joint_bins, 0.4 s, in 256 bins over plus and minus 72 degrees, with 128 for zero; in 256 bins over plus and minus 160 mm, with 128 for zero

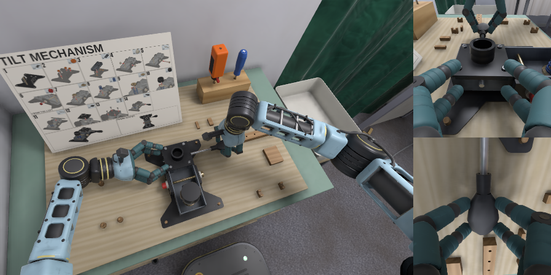R joints 64 16 -67 82 58 -99 57, 516 -52 54, 7 -4 -100, 100 1 7, 26, tips 19 -20 130, 19 22 131, -19 22 131, -19 -21 131. L joints 45 46 -56 65 140 -74 -10, 520 165 65, 0 -96 -28, -100 0 0, 50, tips 19 33 131, 19 -33 131, -19 -33 131, -19 33 131. Torso joints 640. Base. Camera 253 182 692, 42 -25 -87, -33 -94 11

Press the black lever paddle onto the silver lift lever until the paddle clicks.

128 125 128 126 127 128 129 26 128 128 128 128 128 128 128 128 128 128 128 128 128 128 128 128 128 128 128 114 128 128 128 128 128 128 128 128 128 128 128 128 128 128 128 128
